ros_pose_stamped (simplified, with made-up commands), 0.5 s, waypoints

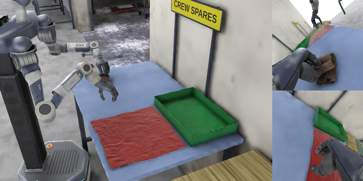R 480 -178 916, 0 0 -100, 100 5 0, 40, tips 15 19 124, 21 74 125, 4 74 125, -12 75 122, -28 77 109. L 409 262 847, 15 -34 -93, -37 85 -37, 7, tips 14 -36 123, 22 -56 126, 3 -59 126, -14 -60 123, -30 -62 111. Base. Camera 604 -1459 1724, 2 86 -51, 100 -4 -2
right_pose: {position: {x: 0.4797, y: -0.1779, z: 0.9162}, orientation: {x: -0.691, y: -0.723, z: 0.001, w: 0.000}}
right_gripper: {position: 0.0400}
right_thumb: {thumb_x: 0.0150, thumb_y: 0.0193, thumb_z: 0.1243}
right_index: {index_x: 0.0212, index_y: 0.0742, index_z: 0.1254}
right_middle: {middle_x: 0.0040, middle_y: 0.0743, middle_z: 0.1252}
right_ring: {ring_x: -0.0124, ring_y: 0.0749, ring_z: 0.1220}
right_little: {little_x: -0.0275, little_y: 0.0767, little_z: 0.1092}
left_pose: {position: {x: 0.4093, y: 0.2618, z: 0.8467}, orientation: {x: -0.200, y: 0.961, z: -0.186, w: 0.040}}
left_gripper: {position: 0.0065}
left_thumb: {thumb_x: 0.0139, thumb_y: -0.0358, thumb_z: 0.1229}
left_index: {index_x: 0.0216, index_y: -0.0560, index_z: 0.1259}
left_middle: {middle_x: 0.0026, middle_y: -0.0586, middle_z: 0.1258}
left_ring: {ring_x: -0.0136, ring_y: -0.0596, ring_z: 0.1227}
left_little: {little_x: -0.0299, little_y: -0.0620, little_z: 0.1106}
base: {forward: 0.0000, left: 0.0000, turn_left: 0.000}

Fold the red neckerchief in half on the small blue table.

right_pose: {position: {x: 0.4797, y: -0.1778, z: 0.9161}, orientation: {x: -0.691, y: -0.723, z: 0.001, w: 0.000}}
right_gripper: {position: 0.0398}
right_thumb: {thumb_x: 0.0152, thumb_y: 0.0190, thumb_z: 0.1243}
right_index: {index_x: 0.0213, index_y: 0.0740, index_z: 0.1251}
right_middle: {middle_x: 0.0041, middle_y: 0.0744, middle_z: 0.1252}
right_ring: {ring_x: -0.0124, ring_y: 0.0750, ring_z: 0.1220}
right_little: {little_x: -0.0275, little_y: 0.0769, little_z: 0.1092}
left_pose: {position: {x: 0.4087, y: 0.2615, z: 0.8471}, orientation: {x: -0.200, y: 0.961, z: -0.186, w: 0.041}}
left_gripper: {position: 0.0417}
left_thumb: {thumb_x: 0.0156, thumb_y: -0.0177, thumb_z: 0.1239}
left_index: {index_x: 0.0204, index_y: -0.0756, index_z: 0.1250}
left_middle: {middle_x: 0.0037, middle_y: -0.0754, middle_z: 0.1249}
left_ring: {ring_x: -0.0128, ring_y: -0.0755, ring_z: 0.1214}
left_little: {little_x: -0.0271, little_y: -0.0774, little_z: 0.1091}
base: {forward: 0.0001, left: 0.0000, turn_left: 0.000}
